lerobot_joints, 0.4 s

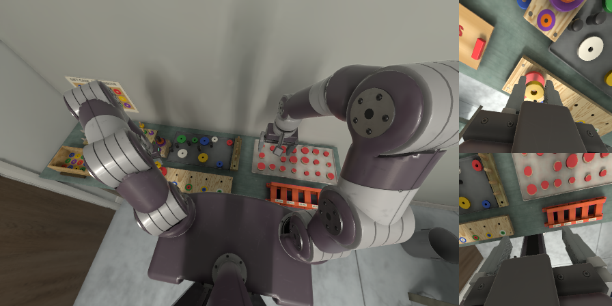R joints -16 8 11 124 0 37 16, 345 -105 319, 0 0 -100, 0 -100 0, 94. L joints 44 33 42 91 -1 14 -19, 308 430 103, -1 0 -100, 41 -91 0, 35. Torso joints 837. Base. Camera 6 12 874, 47 7 -88, 16 -99 0
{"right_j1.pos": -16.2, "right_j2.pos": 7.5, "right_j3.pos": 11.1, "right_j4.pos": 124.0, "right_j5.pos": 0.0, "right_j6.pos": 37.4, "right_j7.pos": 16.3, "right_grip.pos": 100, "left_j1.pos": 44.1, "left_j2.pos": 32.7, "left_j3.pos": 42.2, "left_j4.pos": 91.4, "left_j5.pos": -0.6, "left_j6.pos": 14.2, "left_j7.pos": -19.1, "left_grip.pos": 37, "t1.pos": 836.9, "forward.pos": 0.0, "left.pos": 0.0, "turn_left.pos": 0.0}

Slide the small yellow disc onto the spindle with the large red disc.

{"right_j1.pos": -16.2, "right_j2.pos": 7.6, "right_j3.pos": 11.1, "right_j4.pos": 124.0, "right_j5.pos": 0.0, "right_j6.pos": 37.4, "right_j7.pos": 16.3, "right_grip.pos": 100, "left_j1.pos": 44.9, "left_j2.pos": 32.4, "left_j3.pos": 43.9, "left_j4.pos": 92.9, "left_j5.pos": -0.6, "left_j6.pos": 11.2, "left_j7.pos": -19.9, "left_grip.pos": 26, "t1.pos": 836.9, "forward.pos": -0.1, "left.pos": 0.1, "turn_left.pos": 0.0}
